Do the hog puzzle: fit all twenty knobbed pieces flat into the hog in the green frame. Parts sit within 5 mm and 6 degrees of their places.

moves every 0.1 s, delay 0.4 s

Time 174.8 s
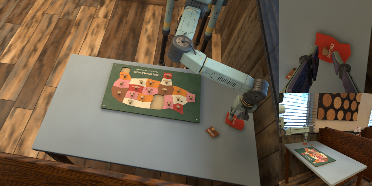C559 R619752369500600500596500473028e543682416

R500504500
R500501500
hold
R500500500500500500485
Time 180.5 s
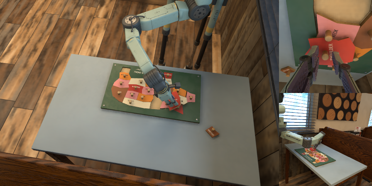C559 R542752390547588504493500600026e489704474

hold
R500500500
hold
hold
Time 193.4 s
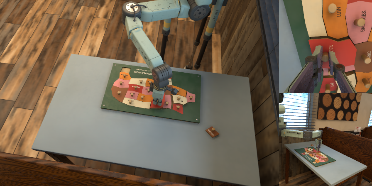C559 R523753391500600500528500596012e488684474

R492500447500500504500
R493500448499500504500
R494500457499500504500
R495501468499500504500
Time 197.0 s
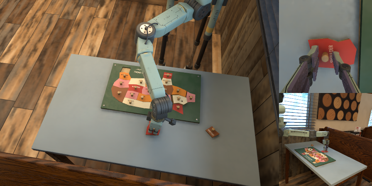C559 R516759355496600501528500596024e504688443

R500500500500500499485
R500500500500500500500
hold
hold
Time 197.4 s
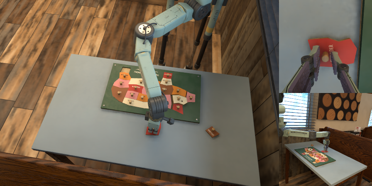C559 R516759355500600500528500596023e503689444

hold
hold
R500500500500500500495
hold
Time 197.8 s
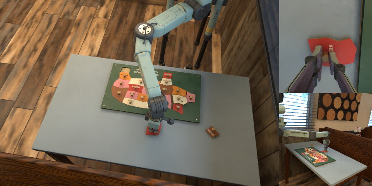C559 R517759355500600500528500596013e503689444

hold
hold
hold
R500485501
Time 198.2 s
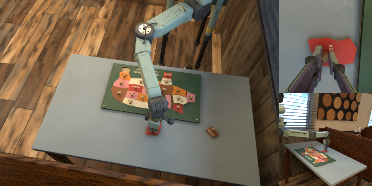C559 R517759355500600500528500596012e503689444

R500470503
R502467513
R504478525
R506487538501501500500
R507493548
R508497553501501499500
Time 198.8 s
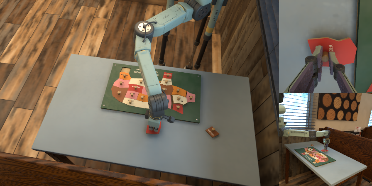C559 R516753356500600500528500596012e503686445

R508499552501501499500
R507501544501501499500
R505502532
R503507519
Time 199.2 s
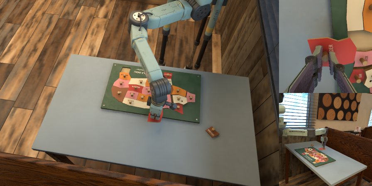C559 R519746373499600500529501596012e493680462

R502512510
R501518503
R500520500
R500514500
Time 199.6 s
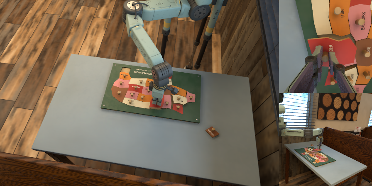C559 R522746390500600500530500596012e489680474

hold
R500500500
hold
R500500500499501501500
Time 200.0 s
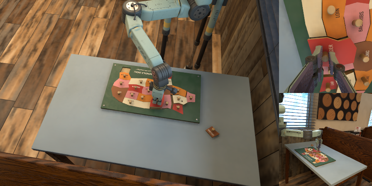C559 R522754391501600501530499596012e488683474

R501498501496500503500
R501497501493499505500
R501497501495499504500
hold
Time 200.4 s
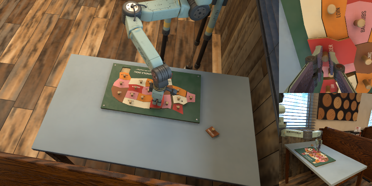C559 R522754391500600500530500595012e488683474

hold
hold
hold
hold
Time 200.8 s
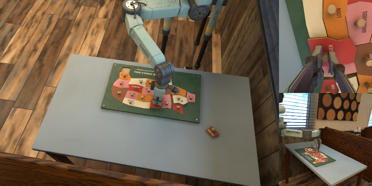C559 R523753391495600493529508595012e488681477

R500503500
R500505500
R500504501
R501501501
R501500501
hold
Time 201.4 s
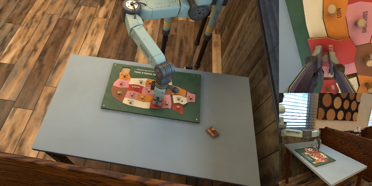C559 R523754391495600494529508595012e488681477

R500502500501500499500
R499505499503500497500
R499506498504500497500
R499506498504500497500
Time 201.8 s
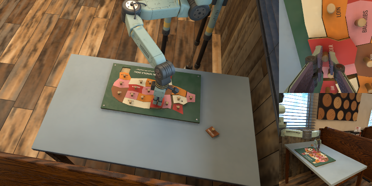C559 R523754392495600494529507595012e488682477

R500506499
R500506499501500499500
R500500500500500500500
R501500500
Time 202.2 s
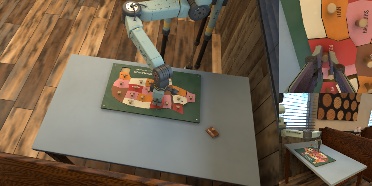C559 R522756391499600498529502596012e488683475

hold
hold
hold
hold
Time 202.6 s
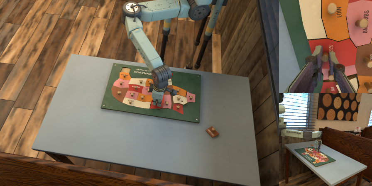C559 R522756391500600499529501596012e488684475

R500495500
R500490500
R500491500
hold
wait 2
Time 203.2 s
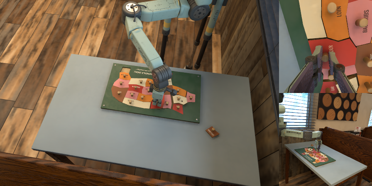C559 R523755391500600499529501596012e488683475

R500497499
R499495496
R498495487500500502500
R496496476501501503500
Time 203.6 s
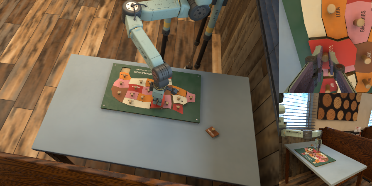C559 R523753391500600499529501596012e488682475

R494498462501501504500
R492500452501500505500
R492500447500500505500
R492500447500501505500
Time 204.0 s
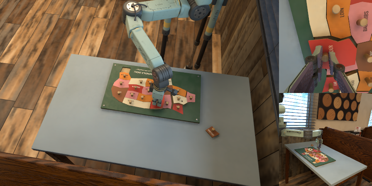C559 R522752387499600500529501596012e489681473

R493500457499501505500
R495502468499500505500
R497505482499500505500
R498509492500500504500
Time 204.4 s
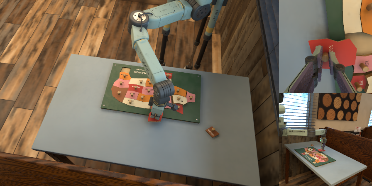C559 R518751365492600502531500595012e500682450

R499514497
R500516499
R500511500
hold
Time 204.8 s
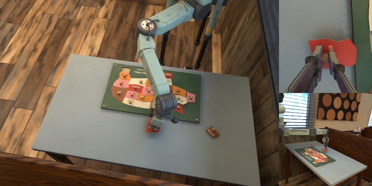C559 R517753356486599502531502595012e506683442

hold
hold
R500501500
R500504500
